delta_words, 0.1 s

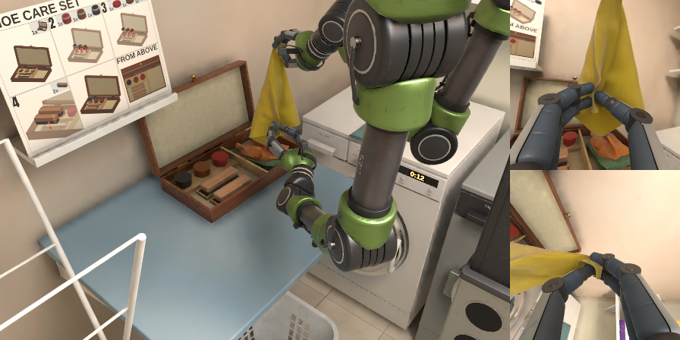R 62 468 1172, -52 22 83, -2 -97 24, 0, tips 0 -3 143, 12 1 147, -12 1 146. L 57 687 1141, -45 -38 81, 87 0 48, 0, tips 0 8 143, 12 -9 145, -12 -9 145. Base. Camera 1815, 0 59 81, 100 1 0

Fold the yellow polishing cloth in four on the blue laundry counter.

R right 0 tipaway 0t500525483i500475484m500478486 L right 0t500488495i500510497m500509497 B500500500
